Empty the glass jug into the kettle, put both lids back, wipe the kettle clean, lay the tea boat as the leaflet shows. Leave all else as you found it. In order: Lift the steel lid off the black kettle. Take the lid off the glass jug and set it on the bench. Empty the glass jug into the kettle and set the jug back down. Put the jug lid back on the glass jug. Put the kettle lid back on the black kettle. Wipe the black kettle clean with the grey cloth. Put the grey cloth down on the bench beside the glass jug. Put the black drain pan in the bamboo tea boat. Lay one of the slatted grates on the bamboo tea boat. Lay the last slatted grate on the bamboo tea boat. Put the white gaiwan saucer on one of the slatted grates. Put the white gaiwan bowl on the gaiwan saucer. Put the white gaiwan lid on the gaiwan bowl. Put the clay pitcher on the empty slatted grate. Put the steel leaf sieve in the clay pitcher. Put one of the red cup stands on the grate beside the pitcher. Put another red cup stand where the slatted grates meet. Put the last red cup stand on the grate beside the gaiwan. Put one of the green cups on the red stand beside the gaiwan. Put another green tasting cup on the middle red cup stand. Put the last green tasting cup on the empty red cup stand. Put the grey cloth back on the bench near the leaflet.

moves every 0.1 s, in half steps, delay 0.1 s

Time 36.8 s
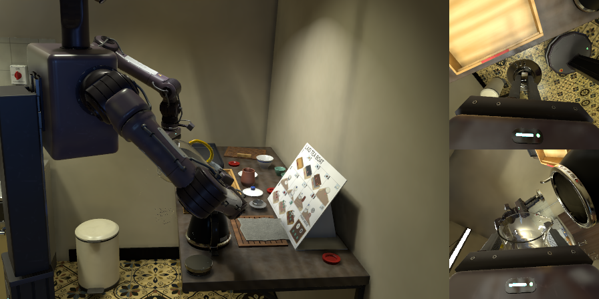C518 R488635596454491588451586484084e491597470 L450650661500600500467500406013e385544663

hold
hold
hold
hold
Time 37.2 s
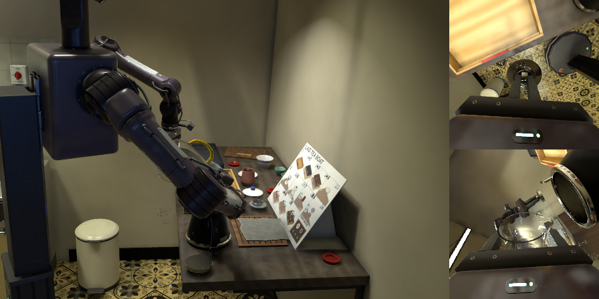C518 R488635596454491588451586484084e491597470 L450650661500600500467500406013e385544663

hold
hold
hold
hold
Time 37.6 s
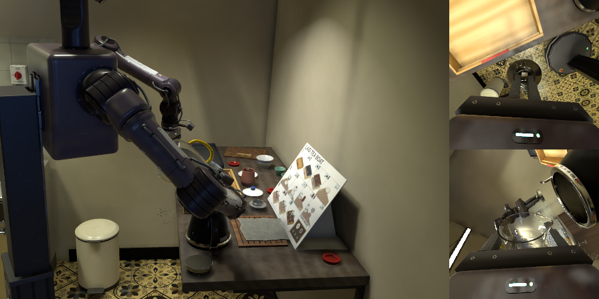C518 R488635596454491588451586484084e491597470 L450650661500600500467500406013e385544663

hold
hold
hold
hold
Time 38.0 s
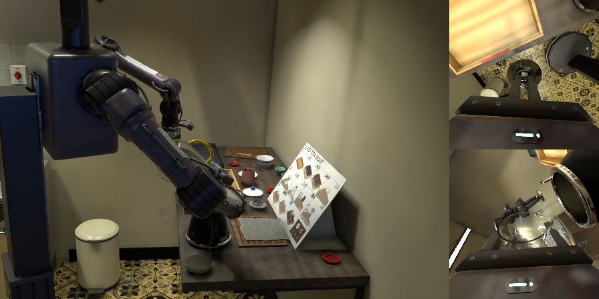C518 R488635596454491588451586484084e491597470 L450650661500600500467500406013e385544663

hold
R485498494507500477500
R474500490517500451500
R473502488520500445500
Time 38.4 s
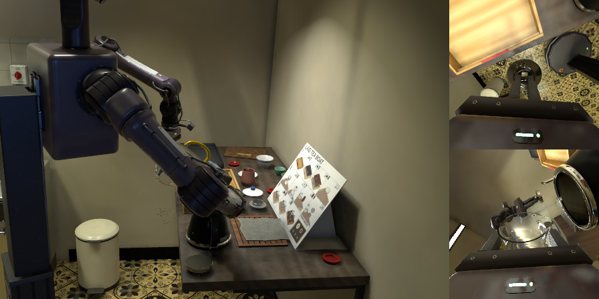C518 R486636595453494588464592487084e492596470 L450650661500600500467500406013e385544663

R473504488520500445500
R473502488519500447500
R476498489519500447500
R474496490520500448500e513476497
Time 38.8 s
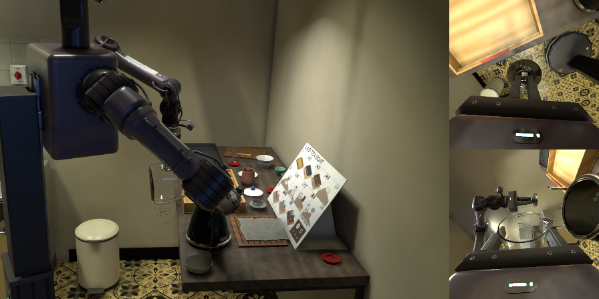C518 R481637593452502588509600503084e495591467 L450649661500600500467500406013e385544663

R470498488520498448500e512476496
R469500487519498447500e507482492
R473496483518500449500
R503466472514500460500
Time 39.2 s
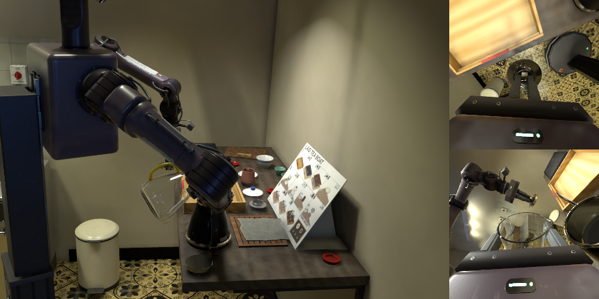C518 R475637591455509589551585517084e497586465 L450650661500600500467500406013e385544663

R539438459510500471500
R561426451510500474500
R568428451510500474500
R573434454510502471500
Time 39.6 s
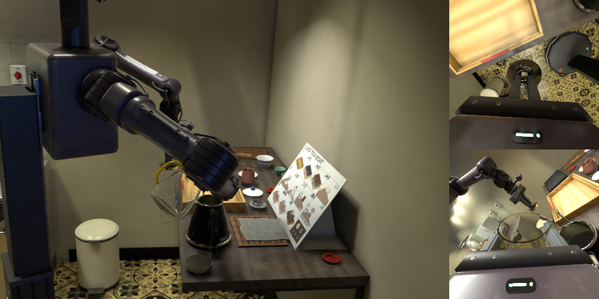C518 R484625582458513590570567523084e496575455 L450649661500600500467500406013e385544663

R577442456512504467500
R584458458514506466500
R594472460512506464500
R598492465511506463500
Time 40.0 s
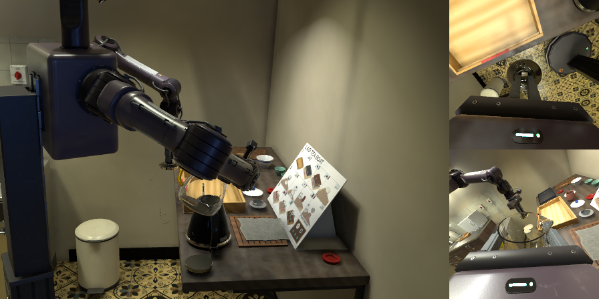C518 R502615573465516592586544525084e492566447 L450649661500600500467500406013e385544663

R600508471511506460500
R596526479511506463500
R591540486509506467500
R585554491506504475500
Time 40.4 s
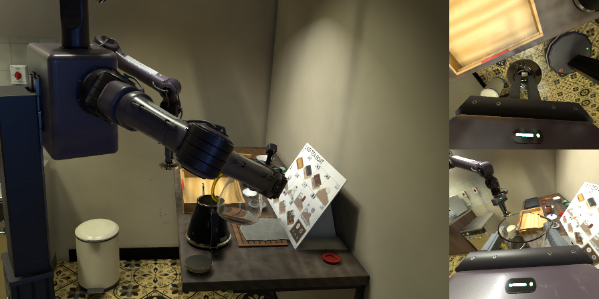C518 R524619567474517595596514524084e493565447 L450649661500600500467500406013e385544663

R582560496503504482500
R574568500501506492500
R569574503500506497500
R566576506500504500500
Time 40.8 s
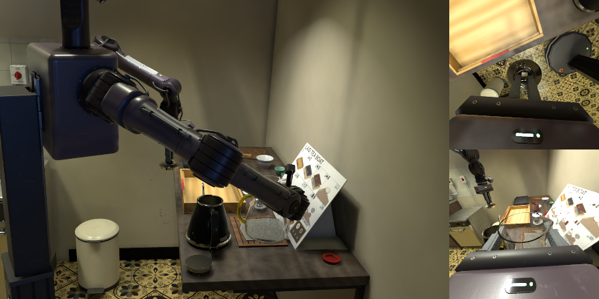C518 R542633566479517596598502521084e498573457 L450649661500600500467500406013e385544663

R559576506500504500500
R543574506
R524568504498504501500
R507546502
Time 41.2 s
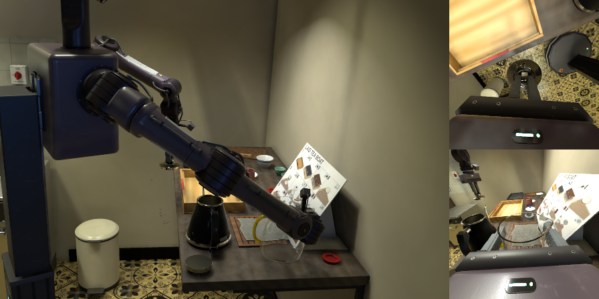C518 R555651567480517597598501520084e501587475 L450649661499600500467500406013e385544663

R497522500
R496508498
R494508499502500496526
hold
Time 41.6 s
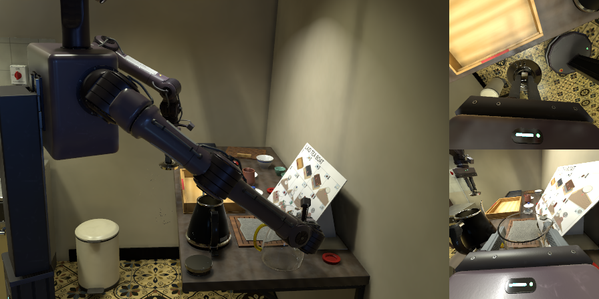C518 R555657567482517597598501518084e499592483 L450649661500600500467500406013e384544663

R497500500500500497500
hold
hold
hold
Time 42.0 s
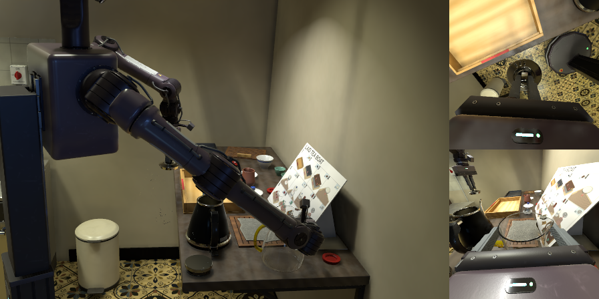C518 R556657568482517597598500519110e499593485 L450649661500600500467500406013e385544663

hold
hold
R500490472
R505484445
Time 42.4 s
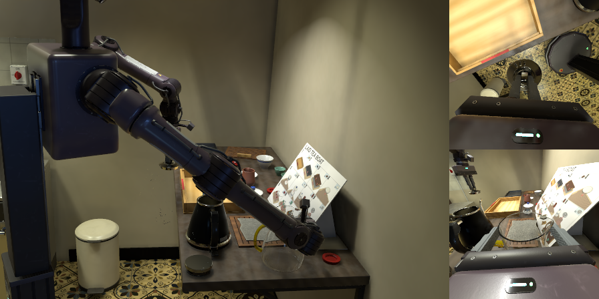C518 R555657567482517597598500519110e499593485 L450649661500600500467500406013e385544663

R509482434
R508482437
R507482438
R502484442497500500500
